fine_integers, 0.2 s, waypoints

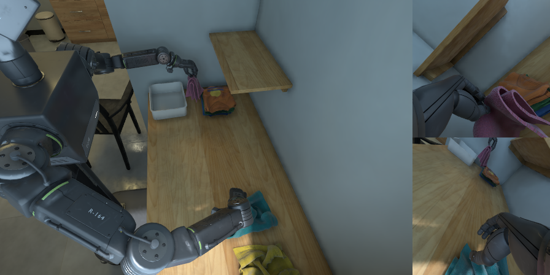R 569 -180 72, 0 0 -100, 28 96 0, 34, tips 13 16 104, 18 63 105, 3 63 105, -10 63 102, -23 64 92. L 487 519 187, 35 2 -94, -94 -7 -35, 2, tips 14 -30 105, 19 -46 107, 5 -44 106, -11 -38 102, -23 -40 92. Base. Camera 417 -461 864, 9 62 -78, 99 -13 2
56944,-18012,7202,-4423,-31079,42,3359,1262,1647,10449,1758,6269,10540,349,6263,10516,-1046,6346,10240,-2278,6449,9170,48716,51867,18733,-20992,19474,-3511,227,1389,-3011,10450,1870,-4621,10666,463,-4375,10611,-1088,-3845,10206,-2264,-4024,9214,0,0,0

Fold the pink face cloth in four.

56916,-18042,7216,-4421,-31076,7,3344,1266,1709,10465,1755,6208,10567,346,6225,10445,-1049,6327,10237,-2265,6435,9169,47860,51841,15872,-20941,19405,-3590,1,1796,-6515,8500,1562,-2242,9519,442,-3244,10016,-1096,-3788,10227,-2263,-4019,9213,-25,-4,-2
